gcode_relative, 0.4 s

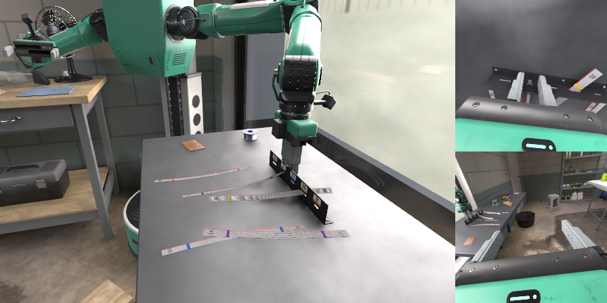R 512 -64 1110, 60 79 -10, 80 -60 9, 110. L 423 756 883, 0 -1 -100, 71 70 -1, 26. Camera 983 912 1173, -79 -46 -41, -50 87 -1

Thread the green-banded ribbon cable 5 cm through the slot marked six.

T1 G91 G1 X0.0 Y0.1 Z0.0
T2 G91 G1 X0.5 Y0.0 Z-4.2
